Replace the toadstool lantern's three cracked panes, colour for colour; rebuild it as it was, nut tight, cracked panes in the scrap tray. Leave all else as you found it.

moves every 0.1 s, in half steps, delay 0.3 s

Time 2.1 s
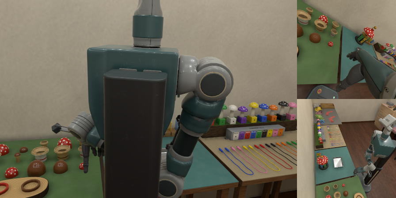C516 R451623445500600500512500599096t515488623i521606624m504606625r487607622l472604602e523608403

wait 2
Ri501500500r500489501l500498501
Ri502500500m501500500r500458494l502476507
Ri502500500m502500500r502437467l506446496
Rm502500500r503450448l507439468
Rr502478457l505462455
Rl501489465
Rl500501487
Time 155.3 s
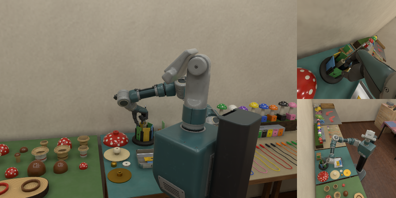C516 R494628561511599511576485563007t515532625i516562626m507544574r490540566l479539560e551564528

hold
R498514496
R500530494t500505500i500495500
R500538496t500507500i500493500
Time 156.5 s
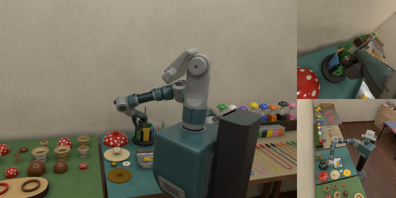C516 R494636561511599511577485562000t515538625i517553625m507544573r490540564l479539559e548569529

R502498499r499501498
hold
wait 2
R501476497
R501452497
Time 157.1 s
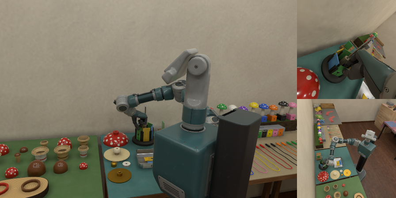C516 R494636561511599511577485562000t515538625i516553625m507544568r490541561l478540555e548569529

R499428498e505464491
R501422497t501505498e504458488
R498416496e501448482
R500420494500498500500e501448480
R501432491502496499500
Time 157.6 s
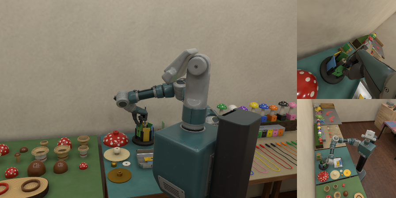C516 R494628561511599511577485562000t515538625i516553625m507544568r490541561l478540555e549565528

R505452485503492501500
R508472482505480502500
R508486477506468504500
R510496472508462503500
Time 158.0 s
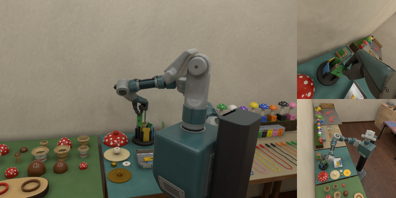C516 R494612561511599511577485563000t515538624i516554625m507544568r490541561l478540555e550555525

R509500470508460503500
R511502469508460503500e555494502
R511502469509460505500
R511504469509460505500
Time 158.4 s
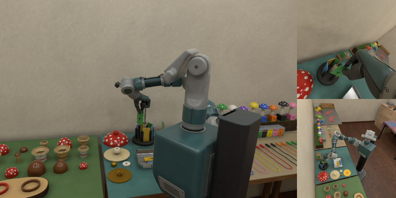C516 R495609558507599516566484573000t515538624i516554625m507544568r490541561l478540555e559552525

R511506469506462504500
R513506469506462504500
R514508466509462505500
R516512465509460505500
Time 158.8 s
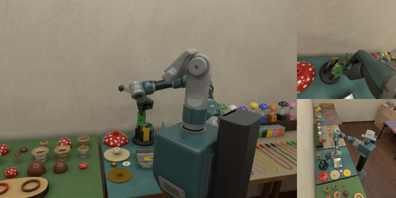C516 R498610552497597523541480589000t515538624i516554625m507544568r490541561l478540555e570552525

R514516464509460505500
R515520464508460503500
R515524464508462503500e567550501
R514520471506464504500
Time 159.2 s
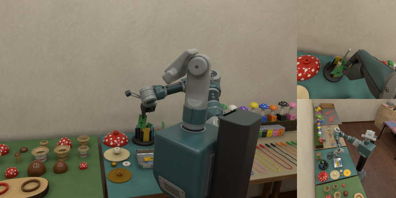C516 R500612546488596526516476596000t515538624i516554625m507544568r490541561l478540555e582555526

R510516477507464506500e569560494
R508510482509462505500e573564488
R508512484509462505500
R509512485509462505500
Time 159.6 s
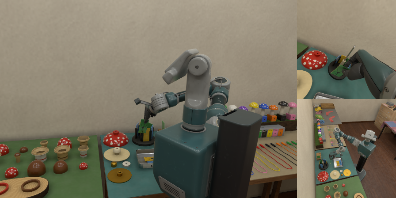C516 R503616540478594526491471595000t515538624i516554625m507544568r490541561l478540555e595564526

R508512484509460505500
R508512482508460503500
R508512484508460503500
R507514484509462505500
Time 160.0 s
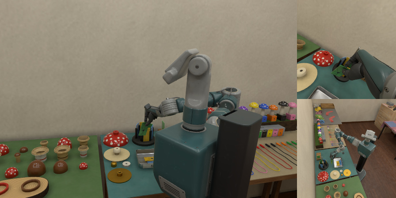C516 R504619537468592524467465588000t515538624i516554625m507544568r490541561l478540555e609575522

R507514484509462505500
R508514484509460505500
R508516484507460506500
R508516484507460506500
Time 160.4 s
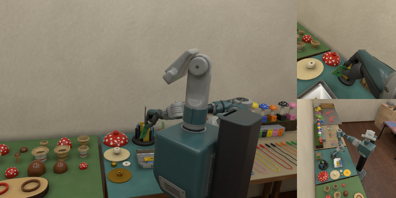C516 R505621534460590519445460573000t515538624i516554625m507544568r490541561l478540555e621586515

R506516483508460503500
R507516484508460503500
R507518484509462505500
R507516486509466505500
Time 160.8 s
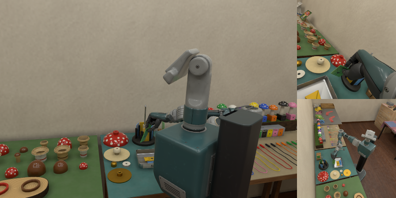C516 R507624531453587513431455556000t515538624i516554625m507544568r490541561l478540555e630593507

R505514487508470503500
R504512488505472502500
R501514487505472502500
R502514484505472502500
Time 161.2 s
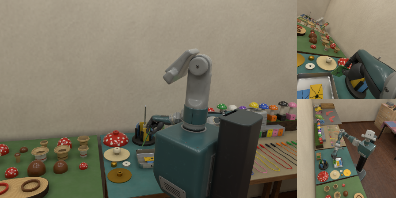C516 R508628528448585503419450531000t515538624i516554625m507544568r490541561l478540555e634594503

R504516483508468503500
R505516481508464503500
R504512483506468504500t500503499i501496498
R502506488503482503500
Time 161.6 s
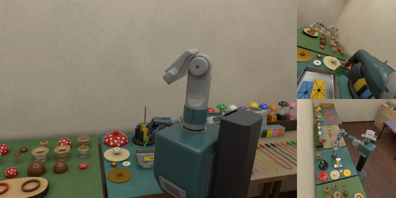C516 R509631526447584496416448513000t515538624i516554625m507544568r490541561l478540555e633594503

hold
hold
hold
hold
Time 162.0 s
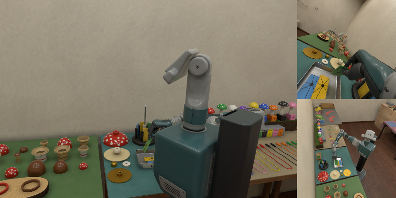C516 R510634523446583489417445494000t515538624i517553625m507544568r490541561l478540555e632595505

hold
R498500496
hold
hold
hold
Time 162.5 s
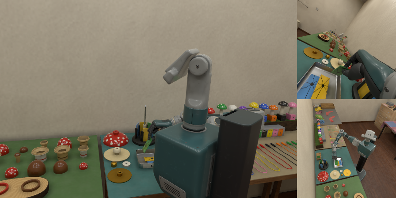C516 R510634523446583489417445494000t515538624i517553625m507544568r490541561l478540555e632595505

R499512498499502498500
R499528498498504496500i500498500
R501536497498504496500t500501500i500499500
R502532499498504496500t500499500i500500499e498492505
R504516500499504498500t500498500i500501499e502494499
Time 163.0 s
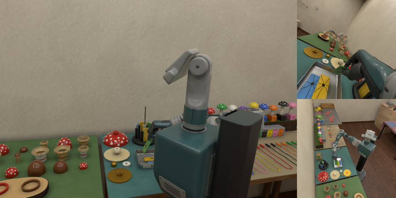C516 R510636523447584489416446495000t515538624i517553625m507544568r490541561l478540555e631595505

R509504501t500498500i500502500e508498493
R518502501t500498500i500503500
R528512504t500495500i499507500m500500501r500500501l500500501
R532518504t501495500i499507501m500500502r500500502l500500502
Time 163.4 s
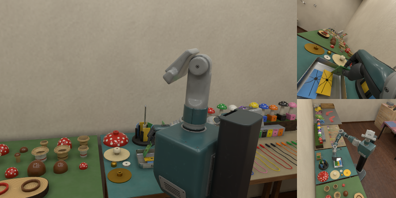C516 R510641523448585489415447498000t515536624i517554624m507544568r490541561l478540555e631593506

R531520502i499506501r500499503
R527520502t500498500i499504501m500500502r500499503l500500502
R528518504m500500502r500500502
R526506505t500499500m500500502r500500502
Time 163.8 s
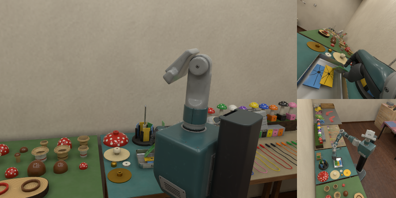C516 R516644524448584489415447498006t515531624i516561625m507544570r490541562l478540557e634595503

R525496503m500500502l501500501
R515492500
Rm499500502l501499501
R501500497
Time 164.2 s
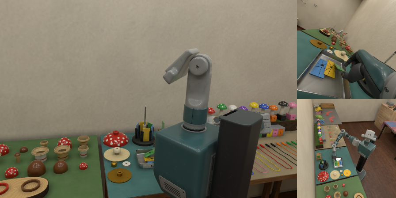C516 R521646526447584489415447498009t515530624i515564626m507544572r490540565l478540558e636597499

hold
hold
R502490525502498495500t500502500i500497499
R506480556504498488500t500504499i500495499m500500498r500501498l500500498
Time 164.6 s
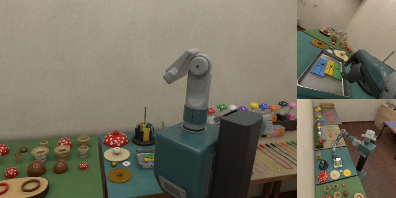C516 R523646526448584489415447498009t515530624i515564626m506544574r490540566l479539559e638597497

R509472587504498483500t500501500i500499500m501500500r500501500l500500501
R511468601505496481500t500503499i500497499m500500499r500500499l500500499
R512464609506496478500t500499501i500501501m500500501r500500501l500500501
R510464610506496478500t500501500i500498500
